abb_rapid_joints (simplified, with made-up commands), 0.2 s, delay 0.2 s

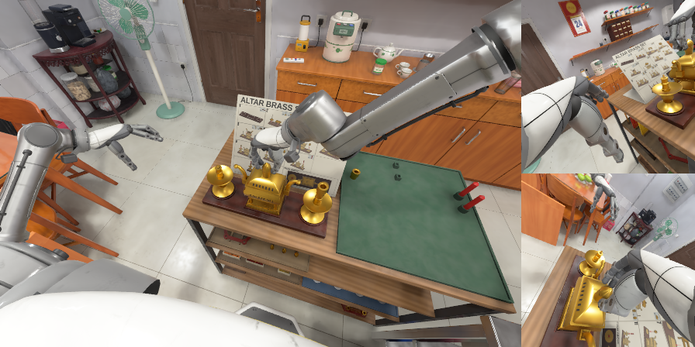R joints 116 29 -126 115 22 -11 96, 501 127 209, 1 -1 -100, 30 95 -1, 31, tips 15 27 134, 26 74 136, 7 75 136, -11 44 71. L joints -14 48 34 115 93 -69 -20, 466 524 177, 25 -38 -89, -88 30 -38, 104, tips 9 10 133, 25 -112 135, 6 -113 135, -11 -113 131. Torso joints 798. Base. Camera 127 26 652, 60 19 -78, 30 -95 0
T_ROB_R: MoveAbsJ [116.4,28.9,-126.0,114.7,21.7,-10.7,96.4], v10, fine, tool0;
T_ROB_R: g_MoveTo 31.3;
T_ROB_R: Set_thumb [14.7,27.0,134.3];
T_ROB_R: Set_index [25.6,74.3,135.8];
T_ROB_R: Set_middle [6.9,74.6,135.7];
T_ROB_R: Set_ring [-10.6,43.7,71.3];
T_ROB_L: MoveAbsJ [-13.5,48.4,34.4,114.6,92.8,-68.5,-19.8], v10, fine, tool0;
T_ROB_L: g_MoveTo 103.7;
T_ROB_L: Set_thumb [8.8,10.0,133.1];
T_ROB_L: Set_index [24.9,-112.4,134.9];
T_ROB_L: Set_middle [6.5,-112.6,135.3];
T_ROB_L: Set_ring [-11.3,-113.2,131.3];
Set_torso [798.4];
Set_base [0.0,0.0,0.0];

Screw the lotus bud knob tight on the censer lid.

T_ROB_R: MoveAbsJ [115.7,28.5,-127.5,107.8,17.8,6.5,86.1], v150, fine, tool0;
T_ROB_R: g_MoveTo 31.5;
T_ROB_R: Set_thumb [14.5,27.1,134.3];
T_ROB_R: Set_middle [6.9,74.7,135.6];
T_ROB_R: Set_ring [-10.6,43.7,71.4];
T_ROB_L: MoveAbsJ [-13.6,48.4,34.4,114.7,92.8,-68.5,-19.8], v10, fine, tool0;
